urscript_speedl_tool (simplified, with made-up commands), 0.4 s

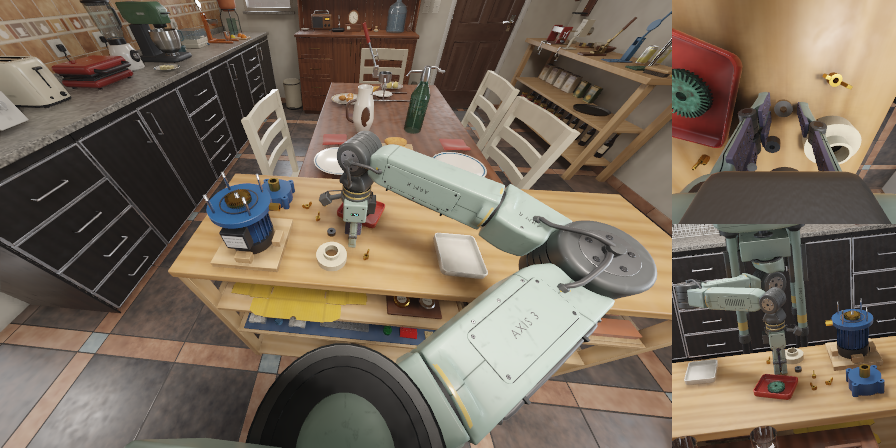R 46 470 398, 0 100 0, -10 0 -100, 35. Base. Head 5 47. Camera 489, 0 73 68, 100 0 0

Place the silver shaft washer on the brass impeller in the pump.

speedl(in_tool([-0.001, 0.000, 0.001, 0.00, 0.00, 0.00]), a=5)
rq_move(255)
set_base([0.000, 0.000, 0.000])
set_head([0.00, 0.00])
